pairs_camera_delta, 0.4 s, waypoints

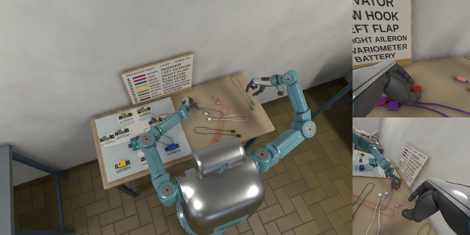R 435 -147 1293, -26 53 81, -85 -52 7, 15, tips 15 26 125, 15 68 126, 6 44 74. L 121 -97 1531, 60 9 79, 40 82 -40, 15, tips 16 -26 124, 15 -68 125, 6 -43 74. Base. Camera 1356, -2 -43 -90

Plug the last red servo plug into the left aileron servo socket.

R: position x=+0 y=+0 z=+1 rotation rx=-0.1 ry=+0.0 rz=+0.0 grip=-1 thumb thumb_x=+0 thumb_y=+0 thumb_z=+0 index index_x=+0 index_y=+0 index_z=+0 middle middle_x=+0 middle_y=+0 middle_z=+0 | L: position x=+1 y=+2 z=+5 rotation rx=-0.2 ry=-0.1 rz=+0.1 grip=-15 thumb thumb_x=+0 thumb_y=-13 thumb_z=-3 index index_x=+2 index_y=+11 index_z=-3 middle middle_x=+0 middle_y=+0 middle_z=-3 | base forward=+0 left=+0 turn_left=+0.0
